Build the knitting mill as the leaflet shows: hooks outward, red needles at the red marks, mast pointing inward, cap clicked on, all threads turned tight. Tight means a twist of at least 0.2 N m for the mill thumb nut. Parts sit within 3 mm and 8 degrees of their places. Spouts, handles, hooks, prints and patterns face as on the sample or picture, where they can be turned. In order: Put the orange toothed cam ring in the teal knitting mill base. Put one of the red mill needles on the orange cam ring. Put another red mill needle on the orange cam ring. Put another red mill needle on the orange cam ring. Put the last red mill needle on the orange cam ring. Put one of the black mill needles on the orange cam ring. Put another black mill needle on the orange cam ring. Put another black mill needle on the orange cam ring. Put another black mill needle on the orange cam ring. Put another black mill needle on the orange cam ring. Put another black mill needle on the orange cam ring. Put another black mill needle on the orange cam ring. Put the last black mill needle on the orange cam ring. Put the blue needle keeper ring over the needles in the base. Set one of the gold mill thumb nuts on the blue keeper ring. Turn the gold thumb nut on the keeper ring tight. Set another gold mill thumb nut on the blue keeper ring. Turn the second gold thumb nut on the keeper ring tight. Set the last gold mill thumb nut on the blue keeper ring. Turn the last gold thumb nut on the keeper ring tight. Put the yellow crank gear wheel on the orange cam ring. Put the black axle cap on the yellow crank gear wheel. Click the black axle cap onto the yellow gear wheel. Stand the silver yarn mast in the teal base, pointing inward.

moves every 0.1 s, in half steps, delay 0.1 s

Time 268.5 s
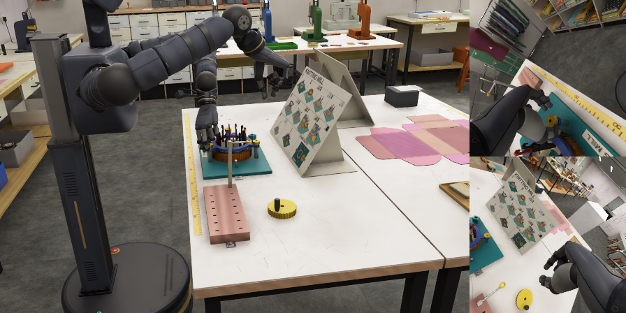C525 R521581520500600500585500553004t515533625i516561625m506543574r490540566l479539559e435560472 L472641574517598497516500599039t517483625i524429625m506429626r490460566l478461560e463566673

Lt497496499
Lt499495499
L490500504t500495499
L472500508t500494499
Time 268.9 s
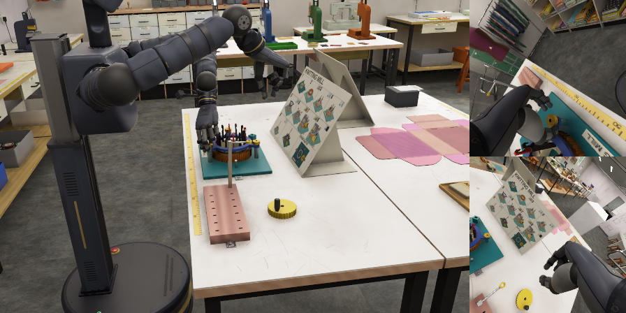C525 R521581520500600500585500553004t515533625i516561625m506543574r490540566l479539559e435560472 L472641574517598497516500599038t513482625i524429625m506429626r490460566l478461560e463566673

L461498499t501494499
L468498476t502495500
L490500473t502499501
L518500498t502501501e501502497
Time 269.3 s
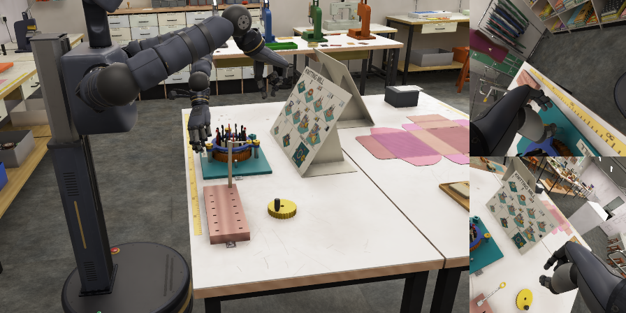C525 R521581520500600500585500553004t515533625i516561625m506543574r490540566l479539559e435560472 L465641572517598497517500599031t513476624i524429625m506429626r490460566l478461560e463563671

L534500516t501502500e498506515
L534500516
L533500507t494505500
L535500495t491504501
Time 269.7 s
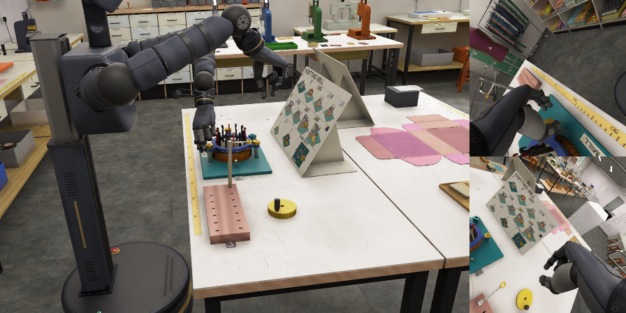C525 R520581520500600500585500553004t515533625i516561625m506543574r490540566l479539559e435560472 L470641574517599497516500599033t522477624i524429625m506429626r490460566l478461560e463565672

L528502480t490500500
L515502471t492496499
L498500471t497495499
L486500474t500495499
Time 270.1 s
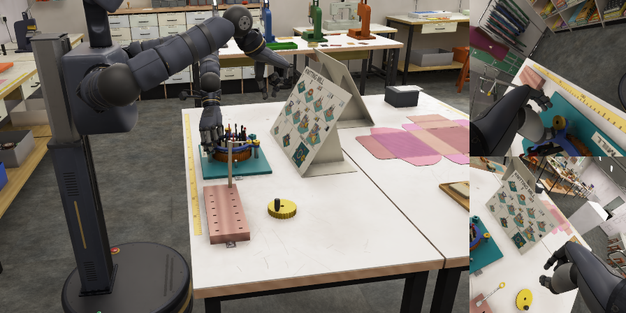C525 R521581520500600500585500553004t515533625i516561625m506543574r490540566l479539559e435560472 L475641570517599497516500599036t511481624i524429625m506429626r490460566l478461560e464567670

L475500483t502496500
L468500494t505497500e497478488
L469500511t507499501
L476502525t508502501
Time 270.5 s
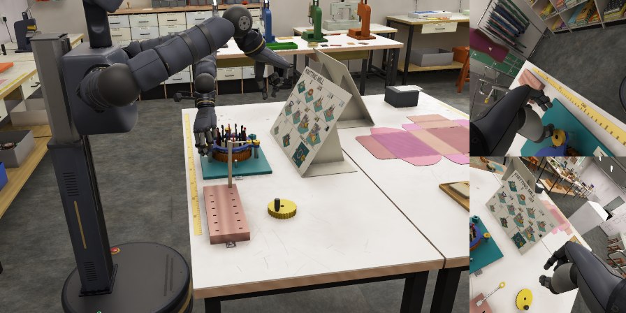C525 R521582519500600500585500553004t515533625i516561625m506543574r490540566l479539559e435560472 L470641567517598497517500599029t509474623i524429625m506429626r490460566l478461560e465565666

L488502534t508504501
L504504536t506508501
L518504529t503510502
L527502520t499511502
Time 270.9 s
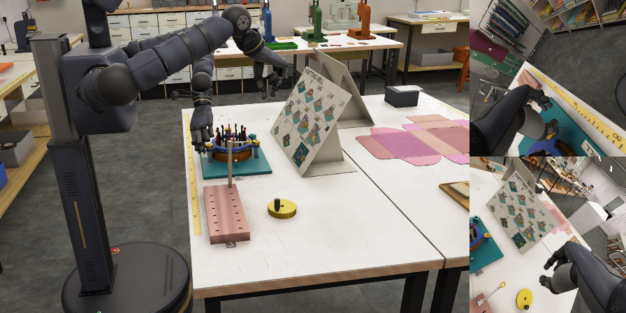C525 R520581520500600500585500553004t515533625i516561625m506543574r490540566l479539559e435560472 L468641572517598497517500599027t520471623i524429625m506429626r490460566l478461560e464563670

L527500516500492500500t495502500m500502499
L518500521500476500500t493491498i500503499m500505498r500500498l501499499e491470508
L508502521502462499500t495479495i499507499m500509497r500500497l501500497e490466504
L502500511502454499500t498473492i499511498m499511497l501500497e500506507
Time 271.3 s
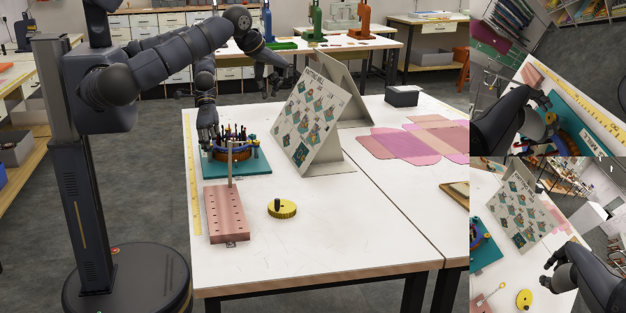C525 R521581520500600500585500553004t515533625i516561625m506543574r490540566l479539559e435560472 L473641577517599499505500600026t518473624i523431624m506432624r490460565l479461559e462562673

L499500498500448500500t500480494i499507499m499507498r500500497l501500497e510546508
L501498494499440498500t498509502i501496501m500495502r500500502l500500502
L502498496499424498500t498510502i501494502m501494503r500500502
L502498496499418498500t499499500i500499501m501500501r500500503
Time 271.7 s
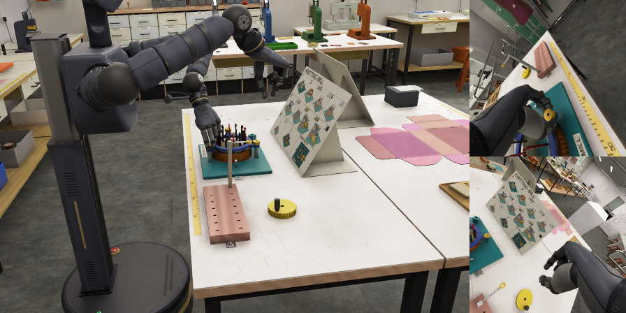C525 R521581520500600500585500553004t515533625i516561625m506543574r490540566l479539559e435560472 L473641577516598507464500593023t515471624i524433625m506433625r490460564l479461558e464567674

L501500494499436498500t501483495i499508498m500508497r500499499l500499499
L501500497502462499500t500498500i500502500m500502500r500500499l501500499
L500498500502486499500i500504501m500504501r500500501l500500501
L500498500500508500500t502494499i500502500m500501500r500500501l500500501
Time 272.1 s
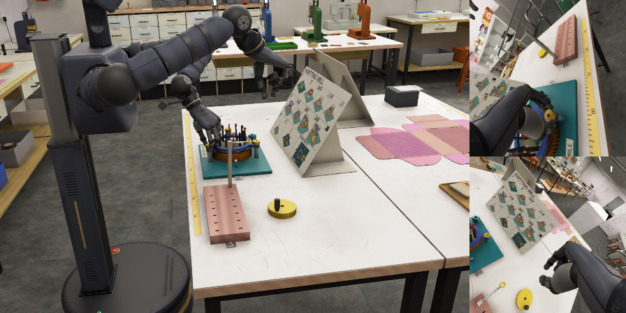C525 R521581520500600500585500553004t515533625i516561625m506543574r490540566l479539559e435560472 L473641577513598512430500571022t514471624i523434625m506435625r490460564l479461558e466571666

L499500503500532500500t503481494i499509497m499508496r500500498l500500499
L499502503500550500500t503472490i498512495m499511494l501500497
L499500503500562500500r500500497l501499497e489482535
L499500503500566500500t502475491m500510496r500500497l501499498
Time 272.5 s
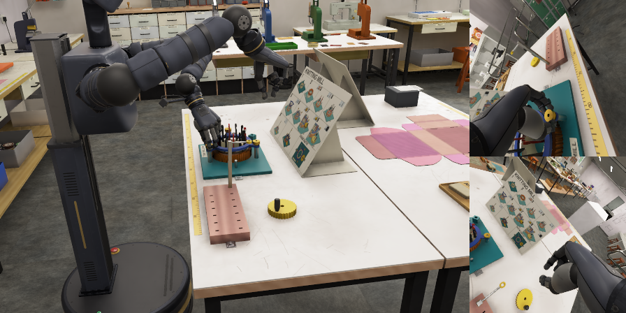C525 R521581520500600500585500553004t515533625i516561625m506543574r490540566l479539559e435560472 L472642577515598509452500588016t515469624i523437625m506438624r490460563l479461557e465571670

L499500503500566500500r500500497l501499498
L499500503501564502500t501476491i498513496r500500497l500500498
L501500502500560500500e496494509
L501498502499558498500t501479492i499511496m500509496r500499497l500500498e502544522
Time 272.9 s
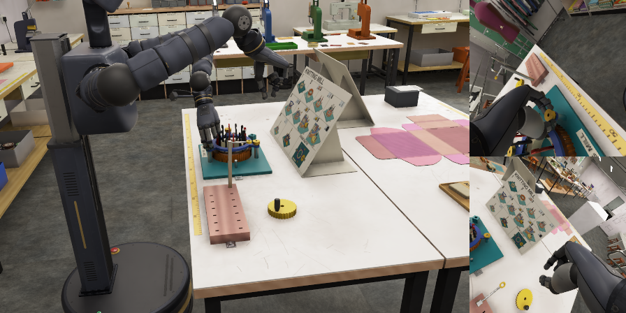C525 R521581520500600500585500553004t515533625i516561625m506543574r490540566l479539559e435560472 L473641577517598501498499600016t516468624i523436625m506437624r490460560l479460554e463565675

L501498502500558500500t501476491i499513496m500510496l500499498e506590525
L501500502500562500500t500477491i498512496r500499498l500499498
L501498502498558501500t500478492r500499498
L500498500500534500500t500477491l500499499
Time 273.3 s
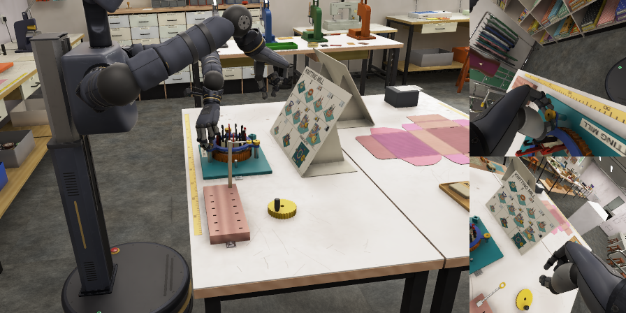C525 R521581520500600500585500553004t515533625i516561625m506543574r490540566l479539559e435560472 L473641577516598493541500591016t515468624i524436625m506437624r490459557l478459552e464579678

L500498500500512500500r499499499
Lr499499499
hold
Lt499481494i499510497m500509497r500499500
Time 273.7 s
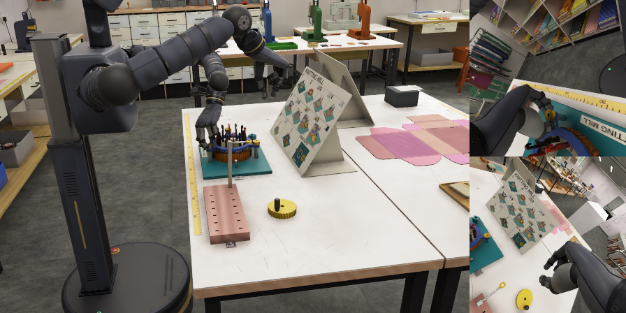C525 R521581520500600500585500553004t515533625i516561625m506543574r490540566l479539559e435560472 L473641577515598491550500587016t515468624i524436625m506437625r490458556l478458551e464583678

Lt499485495i499509497m500507497
Lt499490497i499506498m500505498
L500500500502498499500t500497499i499501499m500501499
L500500500502496499500t500501500i499499500m500499500r500501500
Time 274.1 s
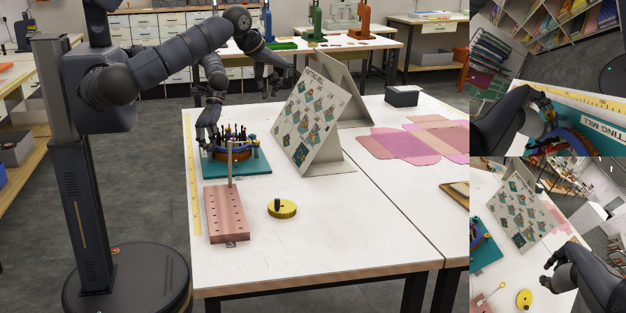C525 R521581520500600500585500553004t515533625i516561625m506543574r490540566l479539559e435560472 L473641577515598491549500587017t515469624i524436625m506437625r490457556l478458551e464583677

L500500500500496500500t500502500i499498500m500498500
L500500500500488500500t500503500i500497500m500497500
L499500498500466500500t500503500i500497500m500496500
L499500498500444500500m500498500e495432503
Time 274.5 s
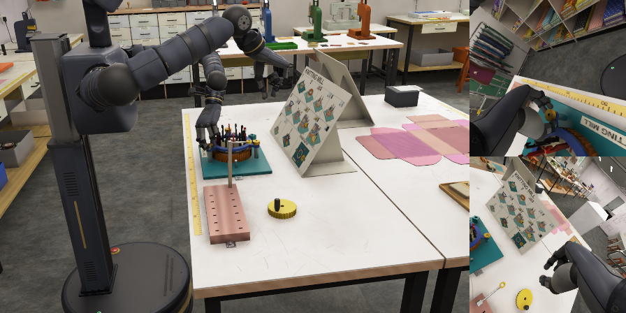C525 R521581520500600500585500553004t515533625i516561625m506543574r490540566l479539559e435560472 L473641577516598493542499591023t515472624i524433625m506434625r490458556l478458551e464582678

L497500499500436500500t500502500m500498500r500502502l500500502
L496500500500438500500t500502500r500501506l501502505e497466492
L496500498500440500500r500501505l501503505e503526505
L501500497500436500500l501502504e507568500
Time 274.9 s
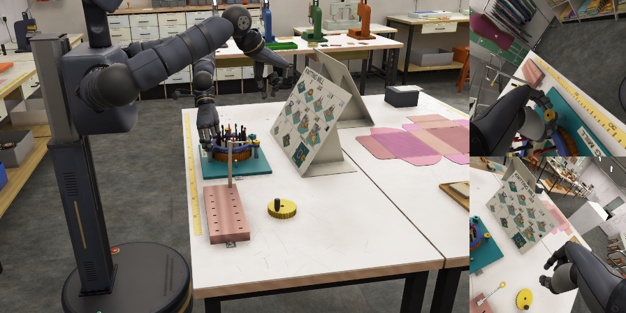C525 R521581519500600500585500553004t515533625i516561625m506543574r490540566l479539559e435560472 L472642577518598501498499600028t515474624i524431625m506431625r490459560l478459554e463570677

Re503502501 L503500498499418498500t500501500r500500502l500500503e510580479
L502498496499406498500t500497500i500503500m501503500r500500505l500500503
L501496494499422498500t500493500i500507500m501507500r500500504
L500498496499450498500t501494499i500502500m500502499r500500502
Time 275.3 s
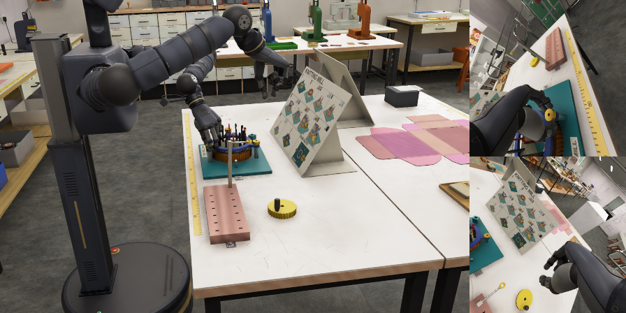C525 R521581520500600500585500553004t515533625i516561625m506543574r490540566l479539559e435561472 L473641577514598510442500581025t515473624i524433625m506433625r490460565l478461559e465584673

Lt501485496i499505498m499506497r500500498l501500498
L501500502500502500500t503476492i499509497m499509496r500500497
L501500502500526500500t503476491i499509497r500500497l501499497
L501500502502546499500t502476491i499510497m500510496r500500497
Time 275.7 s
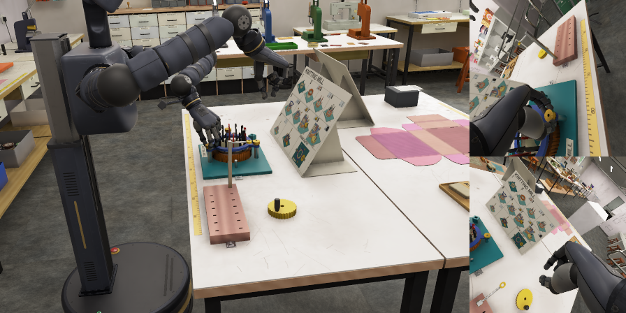C525 R521581520500600500585500553004t515533625i516561625m506543574r490540566l479539559e435561472 L472641577513598511433501574017t516469624i524437624m506436624r490460563l479461557e466585669

L501500502502562499500i498510497m500511496r500500497l500500498
L501500502501570502500r500500497l500500498
L501500502501574502500r500500497l500500498
L502502503501574502500t501477491r500499497l500499498
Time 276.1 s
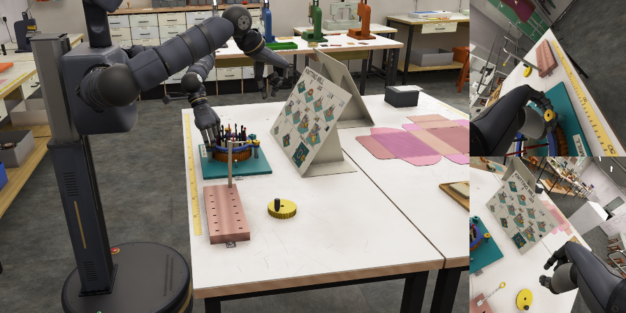C525 R521581520500600500585500553004t515533625i516561625m506543574r490540566l479539559e435561472 L472641577517598505473499596017t516469623i523437624m506437624r490460560l479460554e464583677

L502500503498572501500
L502500503498570501500t500477491r500499498l500499498
L503500501498568501500
L503500501498564501500
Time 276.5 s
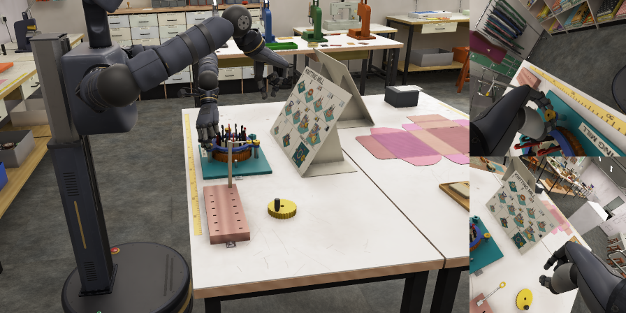C525 R521581520500600500585500553004t515533625i516561625m506543574r490540566l479539559e435561472 L473641577517598496526499597016t516468623i523437624m506436624r490459557l478459552e463582680

L500500500500542500500r499499499l500499499
L500500500500518500500
hold
hold
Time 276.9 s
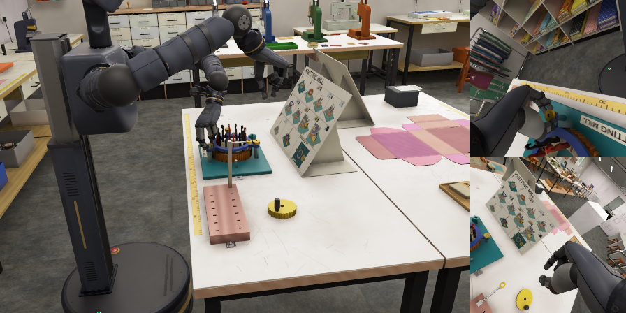C525 R521581520500600500585500553004t515533625i516561625m506543574r490540566l479539559e435561472 L473641577515598491550500587016t516468623i523437624m506437624r490458556l478458551e464588678

L502500499502498499500t499482494i499508498m500509497r500499500
L502500499502496499500t500493498i500503499m500504499
L500500500500496500500t500501500i500499500m500499500r500501500
L500500500500492500500t500502500i500498500m500498500r500501500
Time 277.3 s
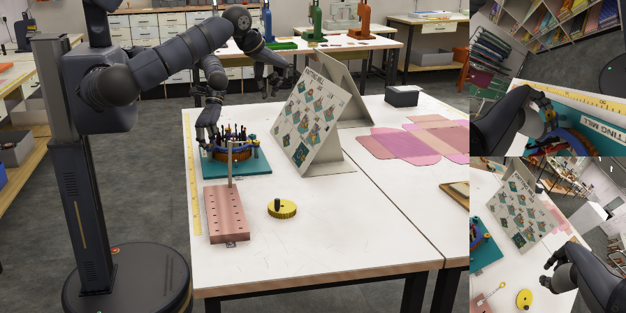C525 R521581520500600500585500553004t515533625i516561625m506543574r490540566l479539559e435561472 L473641577515598492548500588018t516470624i523436625m506436625r490457556l478458551e464587678

L499500498500468500500t500502500i500497500m500497500e498474508
L499500498500444500500t500502500i500497500
L497500499500434500500
L496502498500432500500e500494500
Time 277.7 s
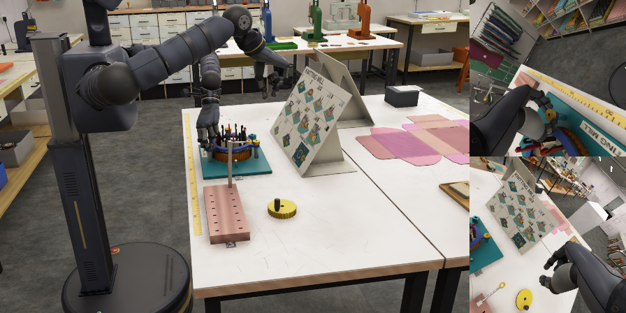C525 R521581520500600500585500553004t515533625i516561625m506543574r490540566l479539559e435560472 L473641577517598497521499598024t516472624i523433625m506433625r490458556l478458551e463582679

Re504508502 L498500497500432500500t500502500m500499500r500501502l500501502e501540497
L501500497500424500500t499502500r500501506l500501503e501582483
L502498496499406498500t499502500i500499500m500498500l500501504e503592460
L502498496499406498500t499497501i500505501m500504501r500500508l501502507
